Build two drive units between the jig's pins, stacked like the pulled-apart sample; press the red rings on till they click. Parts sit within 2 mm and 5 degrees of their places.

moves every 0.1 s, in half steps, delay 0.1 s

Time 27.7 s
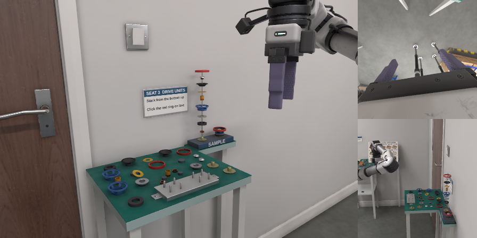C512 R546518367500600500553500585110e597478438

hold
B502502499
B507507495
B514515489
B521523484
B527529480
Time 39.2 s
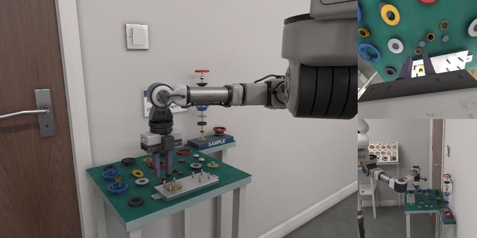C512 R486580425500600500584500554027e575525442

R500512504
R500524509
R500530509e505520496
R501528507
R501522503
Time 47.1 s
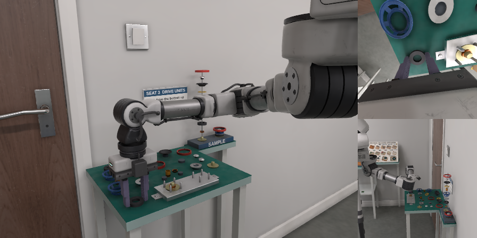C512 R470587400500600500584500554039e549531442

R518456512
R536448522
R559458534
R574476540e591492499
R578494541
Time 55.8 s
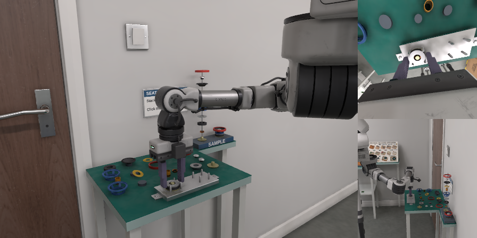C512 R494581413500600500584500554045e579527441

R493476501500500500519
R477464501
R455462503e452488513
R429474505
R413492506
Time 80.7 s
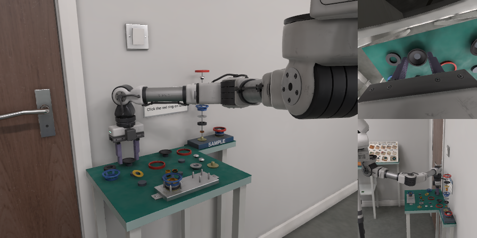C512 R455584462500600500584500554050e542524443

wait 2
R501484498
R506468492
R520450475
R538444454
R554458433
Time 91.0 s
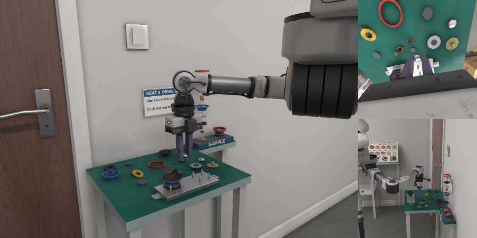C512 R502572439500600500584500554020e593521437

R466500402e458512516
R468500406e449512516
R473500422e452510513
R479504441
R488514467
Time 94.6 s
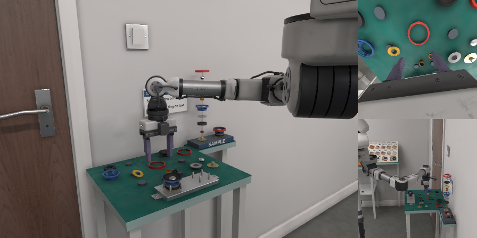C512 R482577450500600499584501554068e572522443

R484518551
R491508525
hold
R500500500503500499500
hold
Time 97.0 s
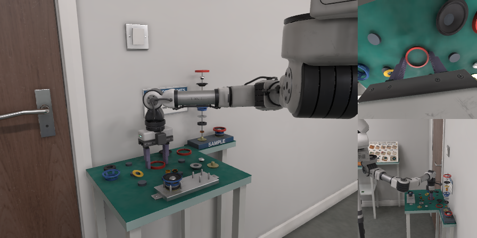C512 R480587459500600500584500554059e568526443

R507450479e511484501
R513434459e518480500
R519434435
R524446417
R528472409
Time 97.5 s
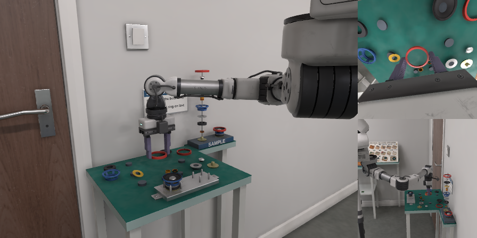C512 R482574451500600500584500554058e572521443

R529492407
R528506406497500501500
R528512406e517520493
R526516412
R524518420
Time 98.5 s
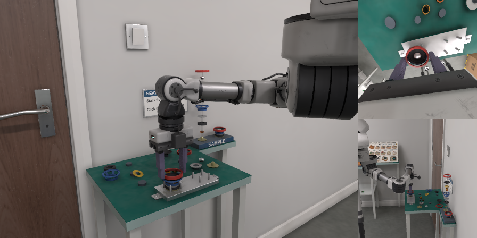C512 R494575413500600500584500554058e579524441

hold
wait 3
R500504500
R500510500
R500510500
R500506500
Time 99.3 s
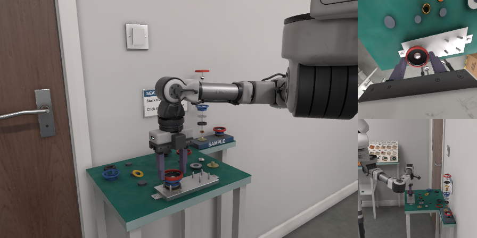C512 R494576413500600500584500554058e579524441

hold
R500502500
hold
hold
hold
R500500500500500500507
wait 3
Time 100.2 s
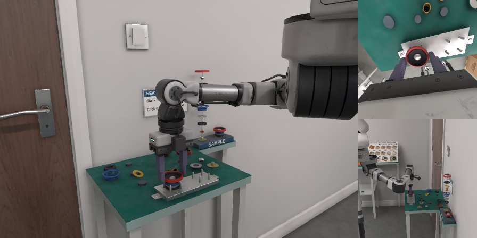C512 R494576413500600500584500554058e579525441

hold
hold
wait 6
R500488500
R499480502500500500479
R499484502
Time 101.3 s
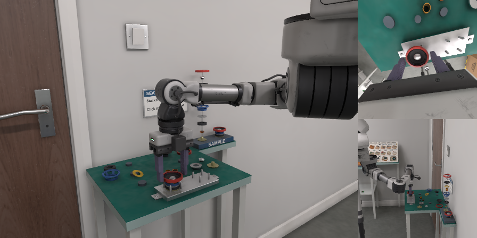C512 R494576413500600500584500554065e579524441

hold
hold
hold
hold
hold
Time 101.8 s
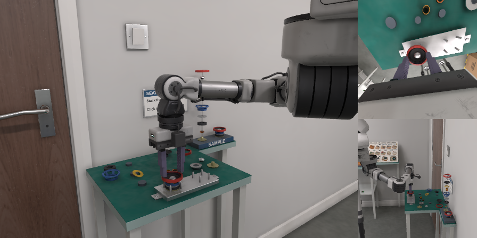C512 R494574413500600500584500554044e579523442

R500504500
R500510500
R500512500
R500512500
R500514500
R500518500
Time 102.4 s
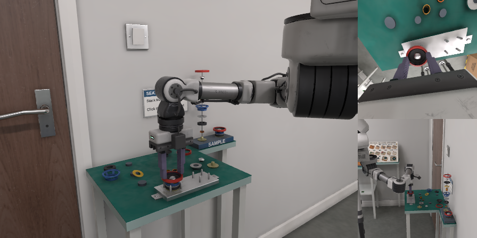C512 R494575413500600500584500554044e579524441

R500522500e502518496
R500524500
hold
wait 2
R500510500
R500498500
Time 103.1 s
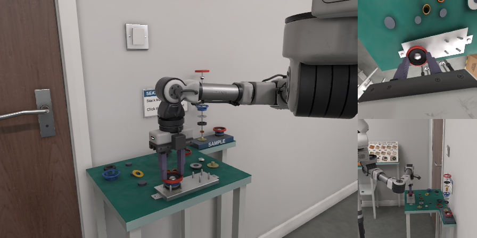C512 R494575413499600500584500554044e579525441

R504484505
R511472513500500500477
R528476533
R542490554
R554500569e573502473
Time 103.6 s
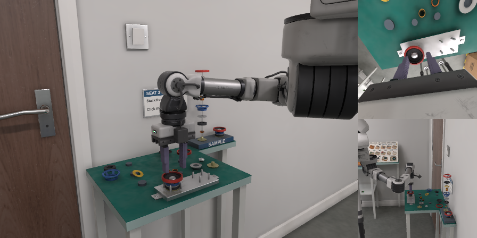C512 R496571416500600500584500554040e582522441

R560502575
R562506579
R562510579
R562520579
R562526579e549510467
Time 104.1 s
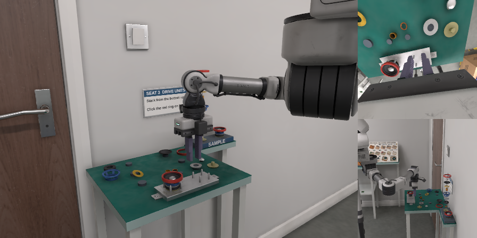C512 R512572436500600500584500554021e601522433

R560530575e541514470
R555528568e531508476
R541522551e523504483
R526514532e512502490
R510506515e505504496
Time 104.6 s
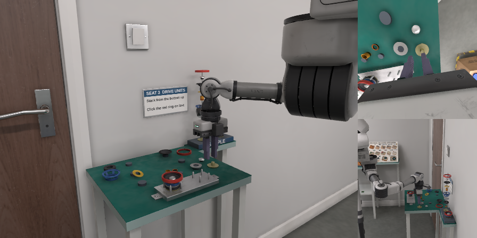C512 R526579454500600499584501554021e612524426

R504502505
hold
hold
hold
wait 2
R500510500
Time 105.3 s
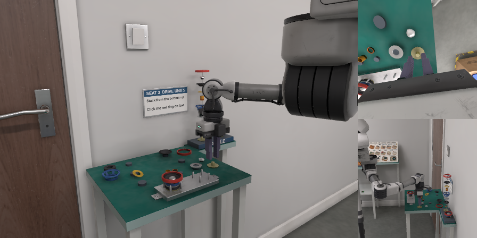C512 R528580456500600500584500554021e612525425

R501520498
R501526498
R500524500
R502518501
R500510500
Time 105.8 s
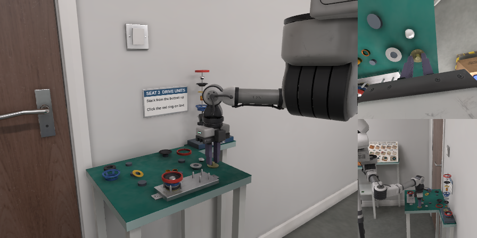C512 R528585456500600500584500554021e612527425

R500504500
hold
R500500500500500500489
R500500500
hold
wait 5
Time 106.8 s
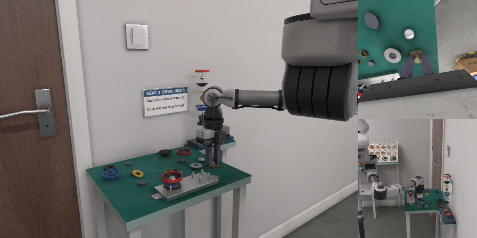C512 R528586456500600500584500554017e612527425

R500500500500500500497
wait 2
R499486497
R496470491
R487448473
R478436452
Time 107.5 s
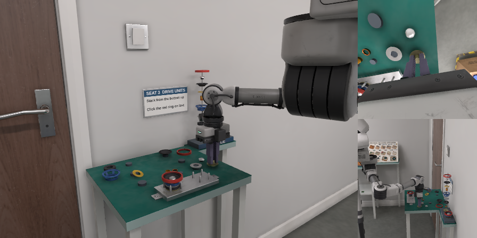C512 R528583455500600500584500554012e612526425

R466448428e486486513
R460474413e478502516
R458502409
R461516416
R471518435
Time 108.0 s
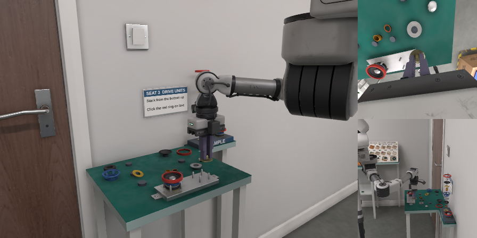C512 R519573436500600500584500554012e608523428

R481514458
R492508482
R497504494
hold
hold
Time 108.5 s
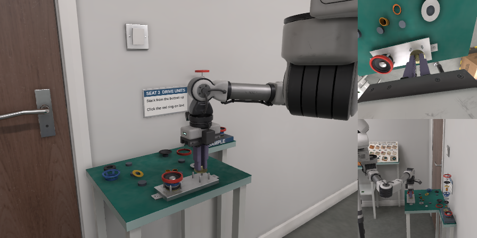C512 R515577427500600500584500554012e604525431

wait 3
R502508501
R503518499
R501524498
R500524500
R500518500
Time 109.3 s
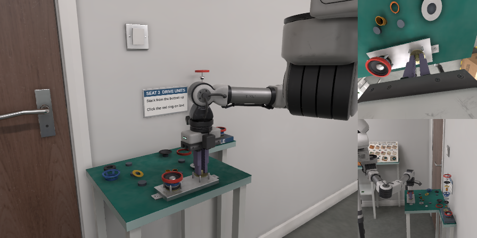C512 R515581427500600500584500554012e604526430

R500510500500500500506
R500504500
hold
hold
hold
hold
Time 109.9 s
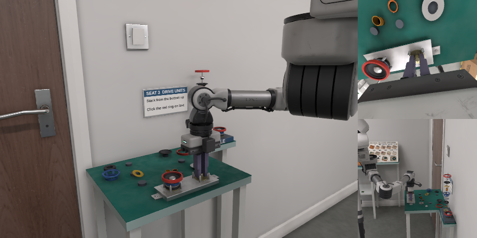C512 R515583427500600500584500554012e605527430

hold
hold
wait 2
R500488500
R498472504500500500509e498494504
R488452514
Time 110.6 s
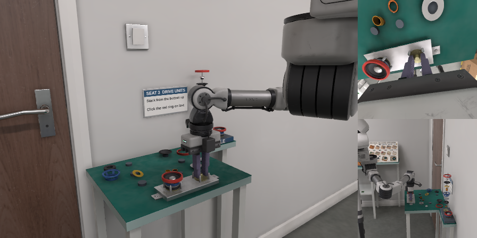C512 R515582427500600500584500554018e605527430

R472442528
R453454545
R440482561
R434516569
R437540566e438516523
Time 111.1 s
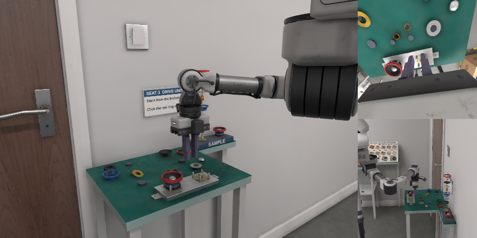C512 R506571436500600500584500554018e595521436

R453546550e454524514
R470536531
R485520515
hold
hold
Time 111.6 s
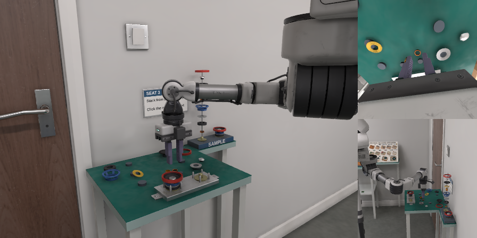C512 R495579447500600499584500554027e584525440

hold
hold
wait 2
R500512500
R503524499
R503532499
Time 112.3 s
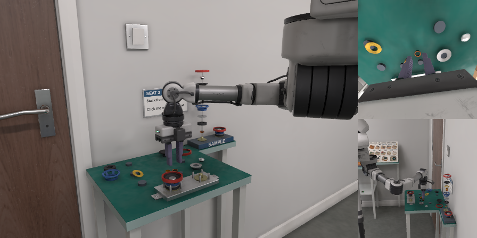C512 R495581447500600500584500554027e585525440

R502530501
R500522500
R500514500
hold
R500502500
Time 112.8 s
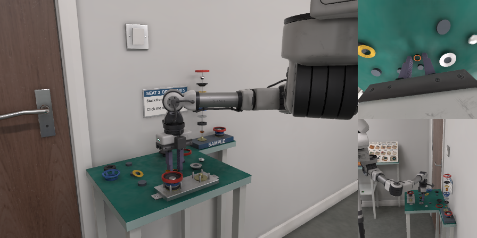C512 R495587447500600500584500554027e585528439

R500500500500500500488
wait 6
R500500500500500500497
hold
hold
R504484497
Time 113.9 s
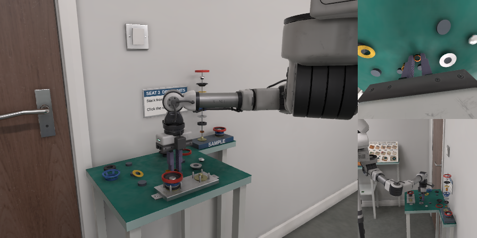C512 R495587447500600500584500554018e585528439

R509464491
R527446471e531480494
R548438448e549480485
R566454431e563488475
R572478425e567498468
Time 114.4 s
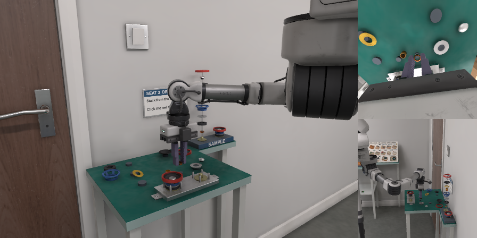C512 R501577441500600500584500554018e591524438

R563498434
R547508450
R526520473
R508526489
R501520498
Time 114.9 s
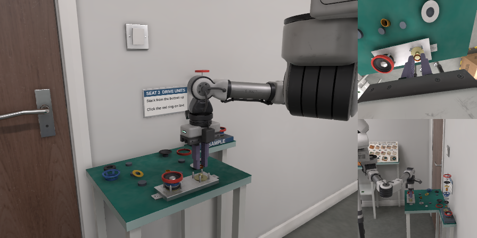C512 R515576427500600500584500554018e604525431

R500508500
hold
hold
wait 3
R500512500
R500522500
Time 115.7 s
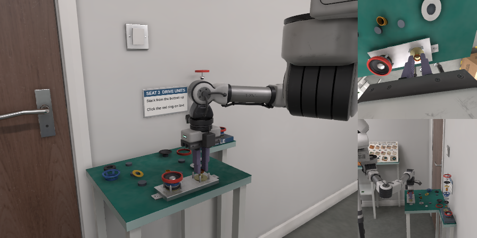C512 R515579427500600500584500554018e604526430

R500522500
R500514500500500500505
R500508500
hold
hold
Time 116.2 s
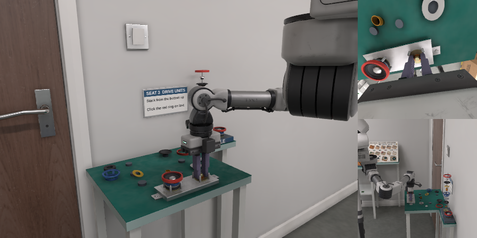C512 R515583427500600500584500554018e604528430

hold
hold
hold
hold
R500484500
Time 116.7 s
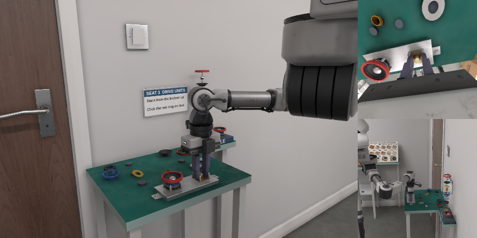C512 R515583427500600500584500554023e604528430

R495466502500500500526e494490506
R477448508e476482519
R455440517
R429454528
R406478536
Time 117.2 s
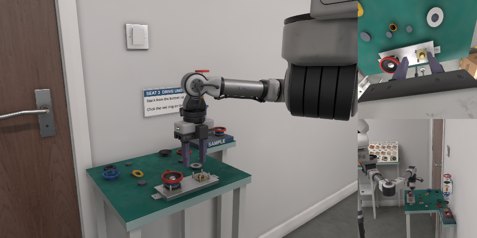C512 R508572429500600500584500554049e599524434

R397494540
R395500539
R395504539502500501500e396502524
R394508541
R394514541
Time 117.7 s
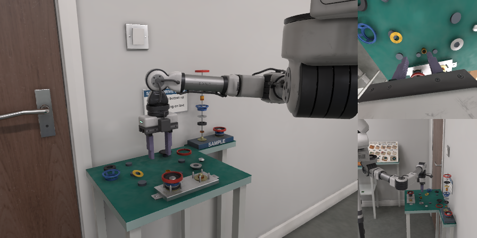C512 R481571439501600499584500554049e573520443

R394520541
R395524539
R394526541
R397526540
R405524538504500502500
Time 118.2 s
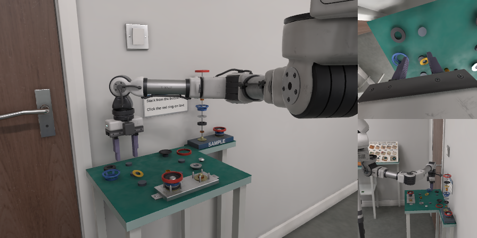C512 R453576449501600499584500554049e545520444

R428518529
R455512521
R480506512
R493504505
hold
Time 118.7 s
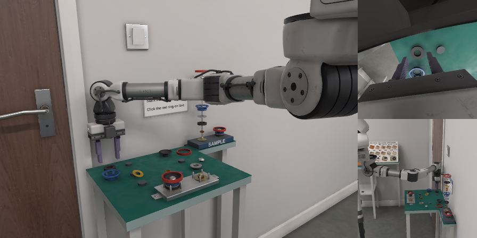C512 R440579454500600500584500554049e529520440

hold
hold
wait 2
R503512499
R503524499
R503530499
